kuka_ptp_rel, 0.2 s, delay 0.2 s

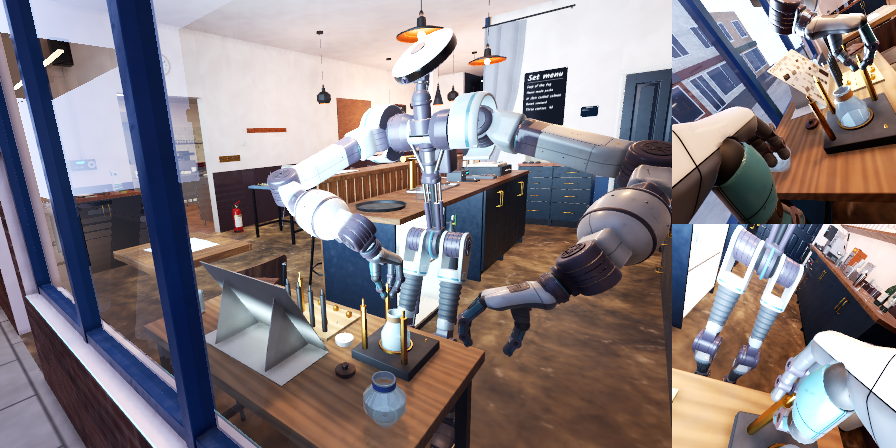R joints 79 20 -96 96 108 -79 -93, 439 85 880, -3 0 -100, -96 28 3, 4, tips 19 44 152, 34 70 155, 8 66 153. L joints 31 74 -43 94 128 -44 -78, 569 432 892, 13 -23 -96, -47 84 -27, 68, tips 21 -14 153, 34 -102 155, 9 -102 154. Torso joints 553. Base. Camera 1310 658 1338, -73 -65 -22, -65 76 -6

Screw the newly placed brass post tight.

R: PTP_REL {A1 -0.73, A2 4.63, A3 -0.75, A4 5.98, A5 -9.22, A6 11.86, A7 20.45}
R: GRIP(0.0)
L: PTP_REL {A1 0.09, A2 -0.12, A3 -0.08, A4 -0.09, A5 -0.16, A6 -0.05, A7 0.12}
L: GRIP(67.9)
